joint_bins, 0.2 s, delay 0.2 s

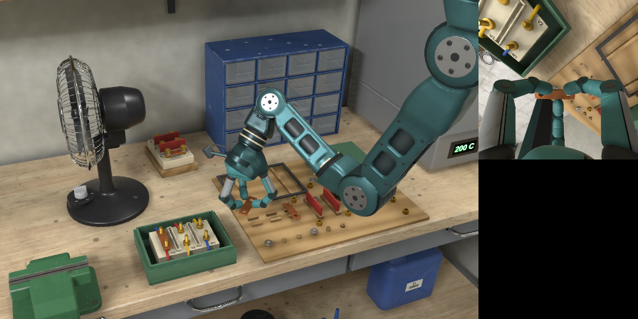R joints 8 15 104 41 -107 116, 466 18 105, -1 -1 -100, -29 -96 1, 23, tips 0 -19 136, 16 9 136, -20 11 137. Torso joints 824. Base. Camera -69 836 833, 48 -70 -53, -82 -57 2

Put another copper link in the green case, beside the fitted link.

112 155 79 128 127 94 15 128 128 128 128 128 128 128 128 128 128 128 128 128
